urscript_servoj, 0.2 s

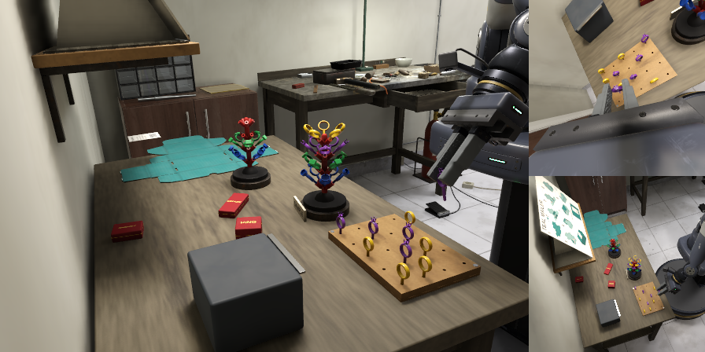R joints -38 32 114 -86 26 -40, 461 192 934, 64 -6 -76, -34 -92 -21, 21. Torso joints 521. Base. Camera 917 552 1151, -41 -84 -36, -89 46 -6
servoj([-0.6702, 0.5570, 1.9983, -1.4950, 0.4612, -0.6914])
rq_move(206)
set_torso([0.521])
set_base([0.000, 0.000, 0.0000])

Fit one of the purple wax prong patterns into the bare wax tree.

servoj([-0.5057, 0.4126, 2.0246, -1.1142, 0.3707, -0.8701])
rq_move(208)
set_base([0.000, 0.000, 0.0002])
